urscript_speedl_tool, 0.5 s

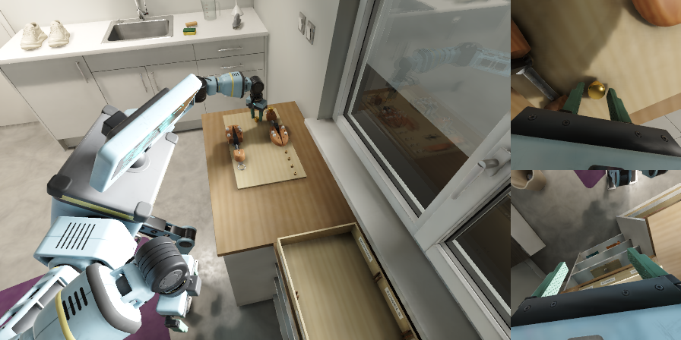R -174 650 180, 0 100 0, 4 0 100, 110. L -13 905 1217, 0 100 0, -84 0 55, 42. Base. Camera 945, -2 74 67, 100 2 0

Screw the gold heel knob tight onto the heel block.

speedl(in_tool([0.000, 0.000, 0.000, 0.00, 0.00, 0.00]), a=5) # right
rq_move(0) # right
speedl(in_tool([0.001, 0.000, -0.017, 0.00, 0.00, 0.00]), a=5) # left
rq_move(219) # left
set_base([0.000, 0.000, 0.000])
